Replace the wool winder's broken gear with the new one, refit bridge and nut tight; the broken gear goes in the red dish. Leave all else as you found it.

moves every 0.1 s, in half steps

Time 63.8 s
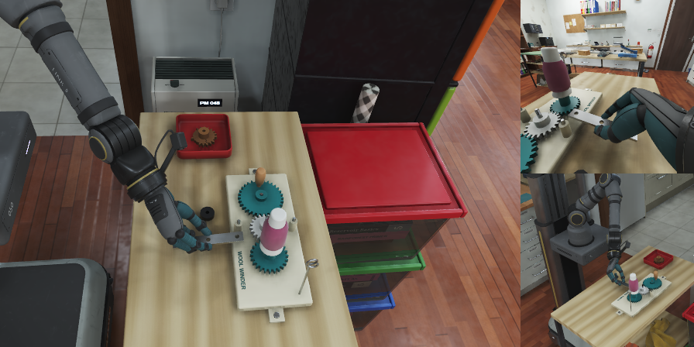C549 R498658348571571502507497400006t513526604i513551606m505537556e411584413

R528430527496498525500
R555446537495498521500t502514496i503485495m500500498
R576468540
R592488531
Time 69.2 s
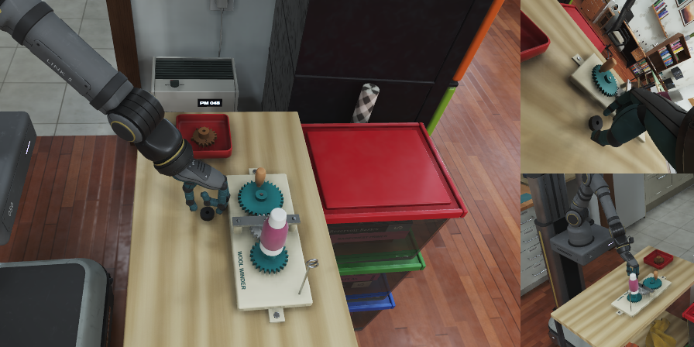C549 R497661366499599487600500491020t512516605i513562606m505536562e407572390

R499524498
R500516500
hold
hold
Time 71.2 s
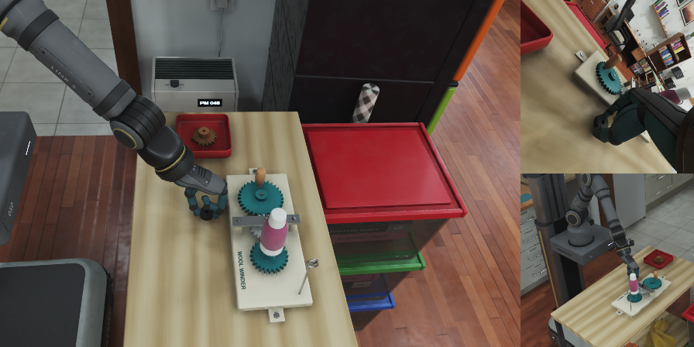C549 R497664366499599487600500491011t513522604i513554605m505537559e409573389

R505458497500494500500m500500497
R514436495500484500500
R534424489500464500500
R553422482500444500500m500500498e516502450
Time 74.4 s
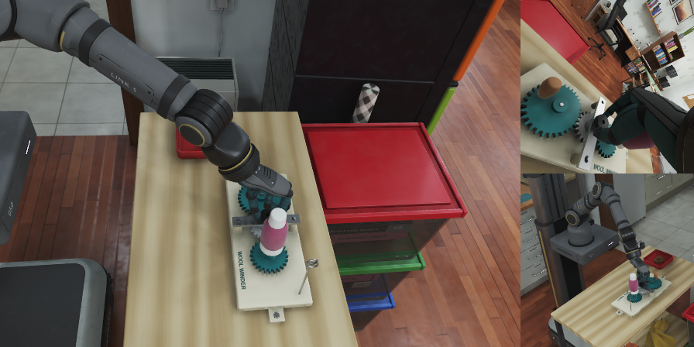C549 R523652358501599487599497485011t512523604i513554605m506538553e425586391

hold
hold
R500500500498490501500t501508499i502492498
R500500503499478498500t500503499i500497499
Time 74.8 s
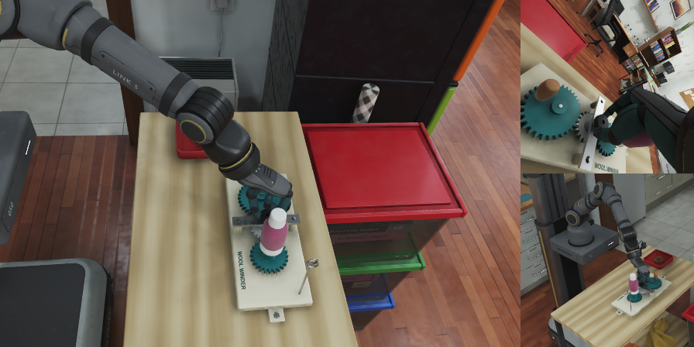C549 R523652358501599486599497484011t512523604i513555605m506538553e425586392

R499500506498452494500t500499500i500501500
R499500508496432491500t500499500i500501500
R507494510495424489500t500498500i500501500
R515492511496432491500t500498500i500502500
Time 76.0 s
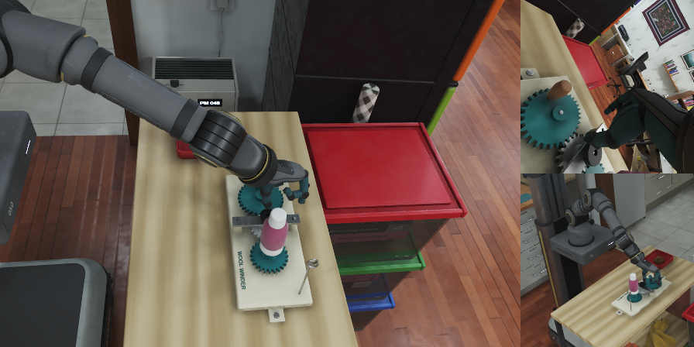C549 R532652363516598488592489539026t520512604i512566606m505536561e428588375

R497500458t489504500
R482504464t490498500
R472504481t494494500
R469500497t499494500
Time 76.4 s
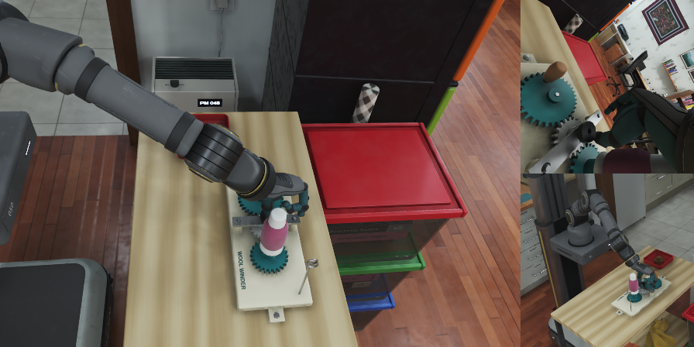C549 R530652357517598488592489539022t508517604i512566606m505536562e427587372

R472500512t501494501
R479500522t503496501
R491500533501500502500t505497501
R504500534t506500500
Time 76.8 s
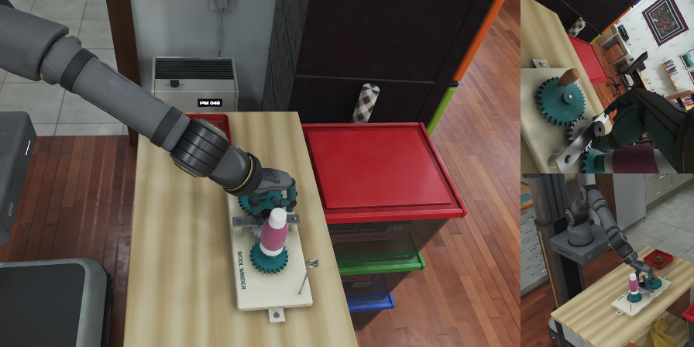C549 R526652360517598488592489539030t507508604i512566606m505536562e424583373

R518500529t507503500
R528500522t506507500
R532500504t504510500
R534500489t500511500
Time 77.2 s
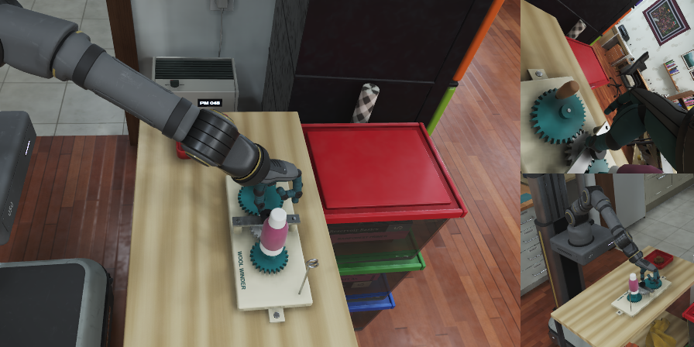C549 R529652364516598488592490539032t517507605i512566606m505536562e426586375

R525500473t498509500
R514500464t494506500
R497500461t492502500
R483502465t492497500
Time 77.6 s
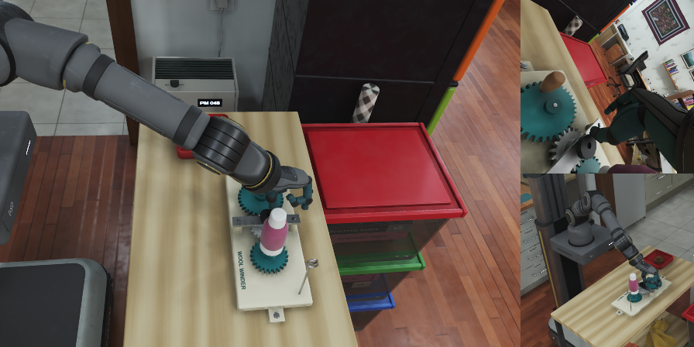C549 R533652360516598488592490539017t516522604i512566606m505536562e429589373

R472502478t493492500
R468502493t496489501
R470502509t500488501
R476502524t503489501
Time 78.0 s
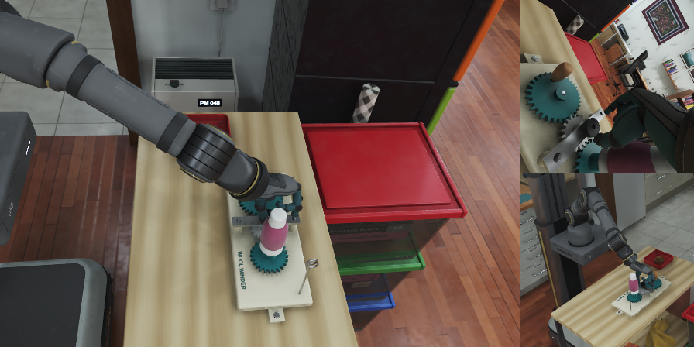C549 R527652357516598488592489539025t507514604i512566606m505536562e425585372

R488500532t504494500
R502500535t506497500
R518500526t505501500
R528500519t504504500
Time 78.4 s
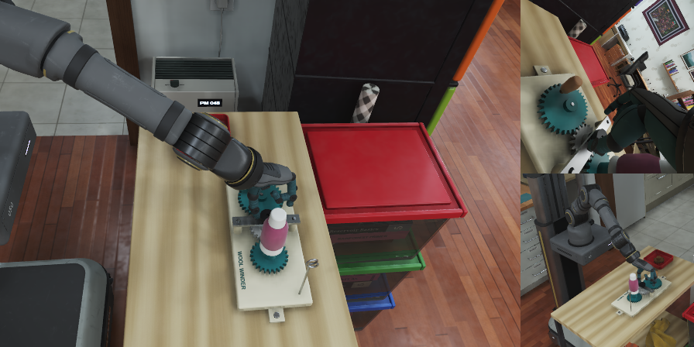C549 R526652362516598488592490539035t511504604i512566606m505536562e424584374

R533500502t502507501
R532500487t500509500
R524500471t497510500e521526495
R513500462t493508500
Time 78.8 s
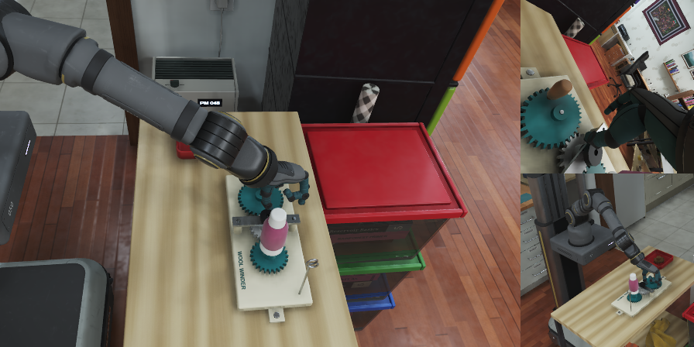C549 R532652363516598488592490538026t521512604i512566606m505536562e428589374

R497500461t491504500
R484502463t490498500
R471504476t492493501
R468504488t495489501
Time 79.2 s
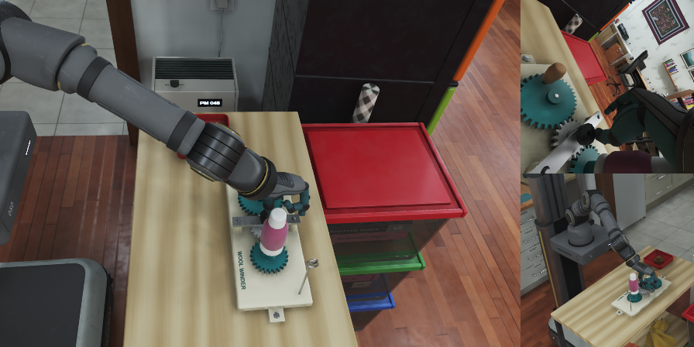C549 R531652357516598488592490539016t511522603i512566606m505536562e428588372

R476502500t499488501
Rt502490500
Rt503495500
Rt504500500
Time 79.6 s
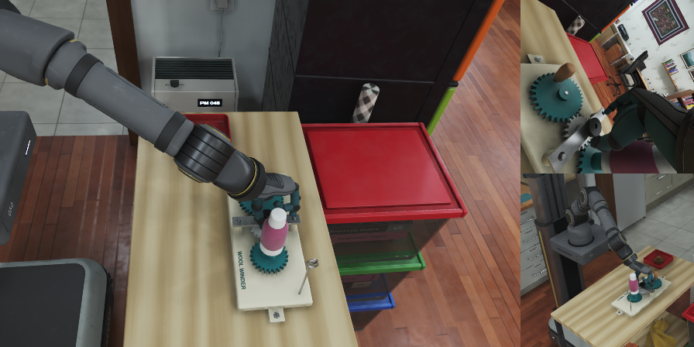C549 R527652357516598488592490539029t509509604i512566606m505536562e426585372

hold
R498500501t503503500
R492500510t503503500
R489498522t503503500
R495496531
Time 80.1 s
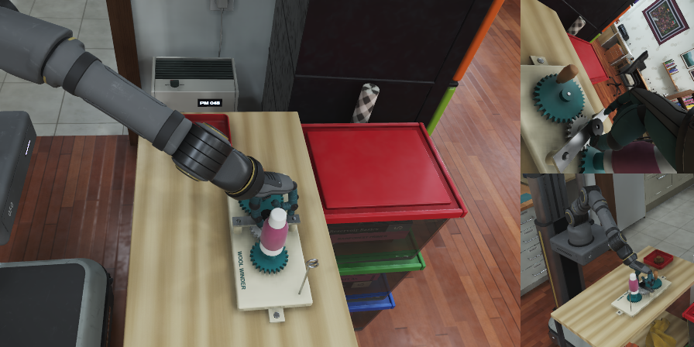C549 R527652358516598488592490539029t511510604i512566606m505536562e425584373

R505496535t503504501
R518498529t504506501
R526498521t504509500
R532500504t501511500
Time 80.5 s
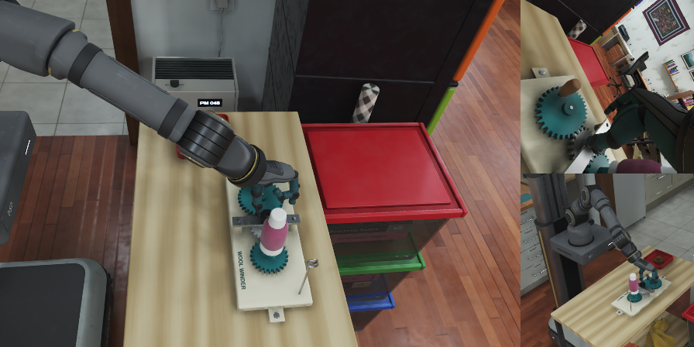C549 R527652363516598488592490539032t515507605i512566606m505536562e426585375

R532500487t498510499
R523500474
R512500465t496502499
R496500466t496498500
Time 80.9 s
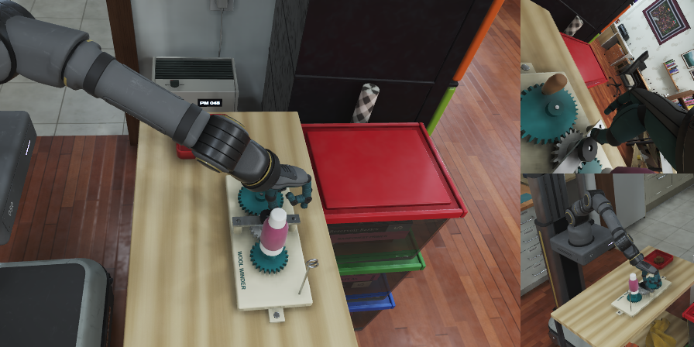C549 R533652361516598488592490539019t516520604i512566606m505536562e429589374

R484502470t496495500
R473500482t497493501
R468502496t499491501
R469500512t501489501
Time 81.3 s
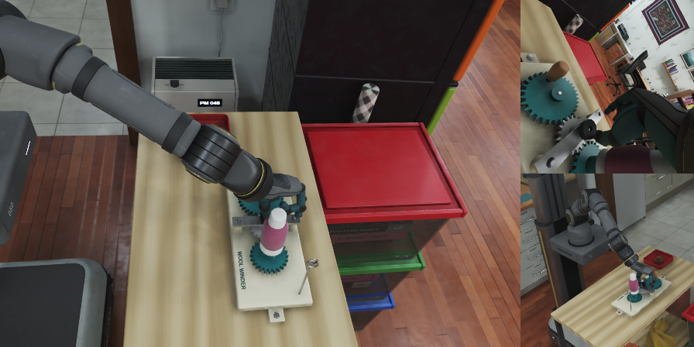C549 R529652357516598488592490539020t509518604i512566606m505536562e427586372

R476500524t503490501
R490500534t505493501
R501500536t506497500
R516500530t506501500
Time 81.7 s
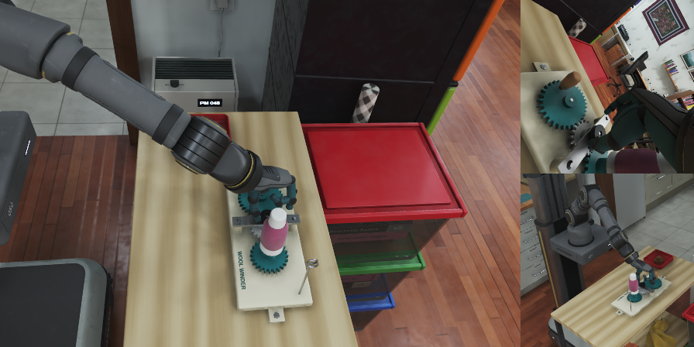C549 R526652361516598488592490539034t511505605i512566606m505536562e424584374

R527500518t504504500
R532500504t502507500
R532500490t499508500
R523500474t496510500
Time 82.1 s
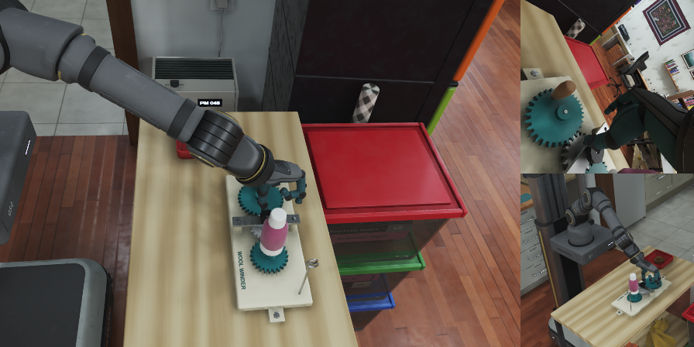C549 R531652364516598488592490539031t520507604i512566606m505536562e428587375

R513500462t493508500
R496500459t491504500
R482502464t490498500
R472502478t492493500
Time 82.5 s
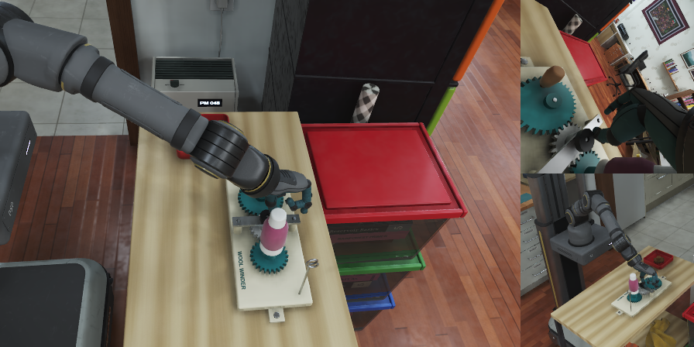C549 R532652358516598488592490539017t513522604i512566606m505536562e428589372

R467502494t496490501
R469502512t499490501
R477500523t502493501
R491500533t504495500
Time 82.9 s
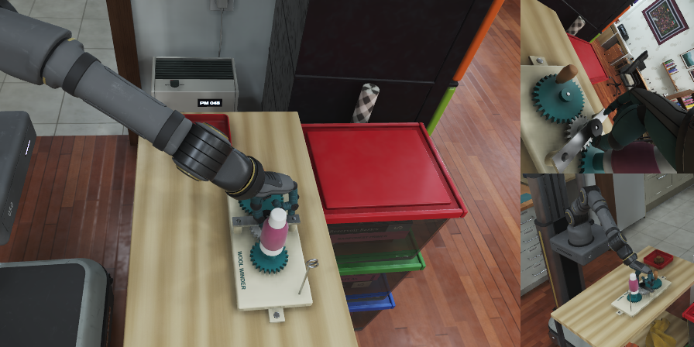C549 R526652358516598488592489539028t507510604i512566606m505536562e425584372

R504498534t505498500
R518500529t506502500
R526500521t506506500
R532500504t505509500
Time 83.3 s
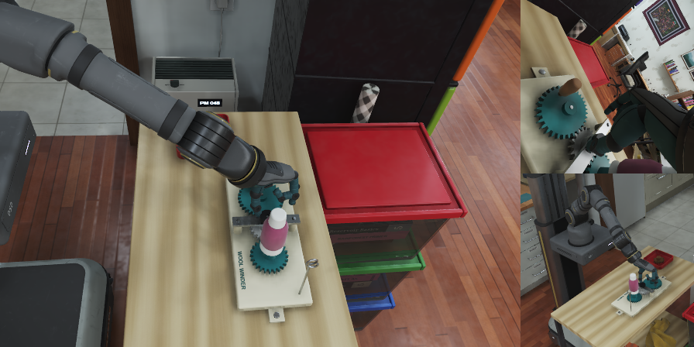C549 R527652363516598488592490539036t512502604i512566606m505536562e426585375

R534500489t501512500
R525500473t498512500
R513500462t494509500
R497500461t492504500
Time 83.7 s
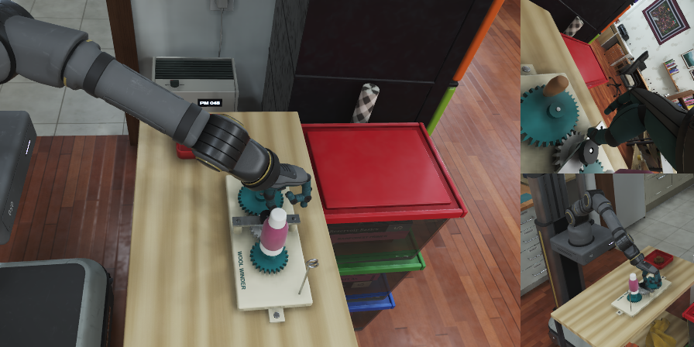C549 R533652361516598488592490539020t519518604i512566606m505536562e429589374

R485502464t492498500
R472502478t493493501
R467502491t496490501
R470502509t499488501e478476510
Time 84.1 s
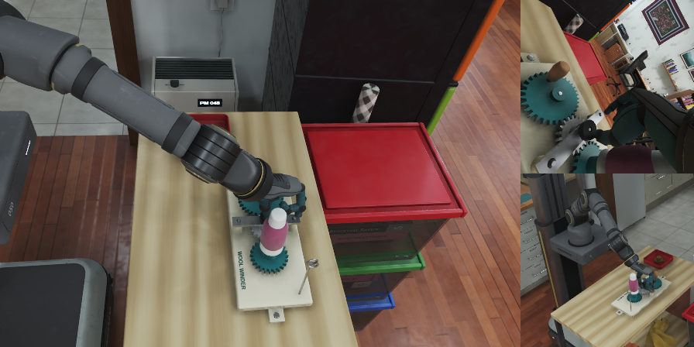C549 R529652357516598488592489539019t508520603i512566606m505536562e426586371

R476502522t502489501
R488502532t505491501
R502500535t507496501
R518498529t507500501
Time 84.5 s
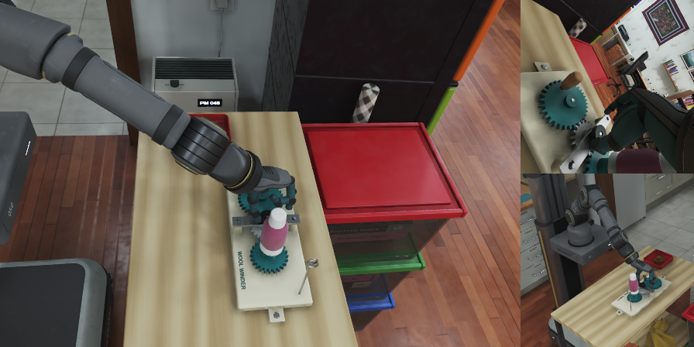C549 R526652361516598488592490539034t509504604i512566606m505536562e424584374

R527500518t506505500
R531500503t504507500
R531500488t501510500
R525500473t497509500
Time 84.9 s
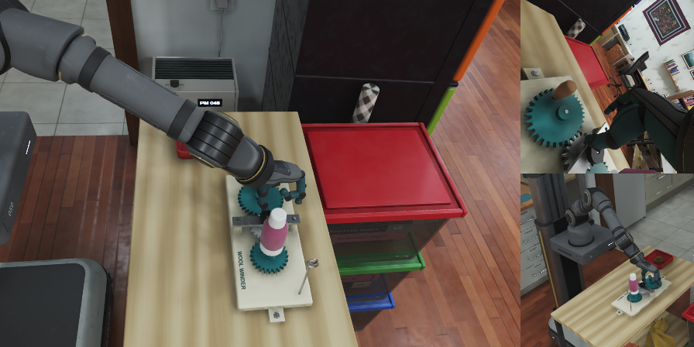C549 R531652364516598488592490539031t520507605i512566606m505536562e428588375

R513500462t494508500
R497500458t491505500
R484502463t489499500
R473504472t489493500
